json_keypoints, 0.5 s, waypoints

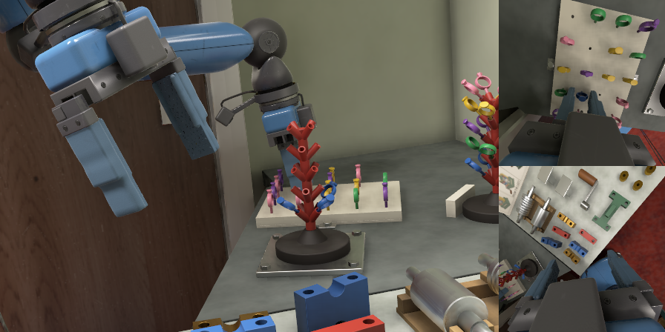R 433 -205 213, 34 1 -94, -46 -87 -18, 94. L 535 343 41, 17 -3 -98, -12 -99 1, 28. Base. Camera 548 -781 350, -8 97 -24, 99 5 -11
{"right": {"points": [391.7, -206.8, 325.5, 459.3, -155.7, 223.2, 406.3, -254.5, 202.4]}, "left": {"points": [514.0, 345.9, 159.4, 531.8, 319.1, 41.4, 537.6, 366.4, 41.1]}, "base": [0.0, 0.0, 0.000]}

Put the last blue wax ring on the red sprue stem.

{"right": {"points": [391.7, -206.7, 325.5, 459.3, -155.7, 223.2, 406.4, -254.5, 202.4]}, "left": {"points": [513.9, 345.5, 157.7, 532.1, 322.6, 39.6, 537.1, 363.0, 39.5]}, "base": [0.0, 0.1, 0.000]}
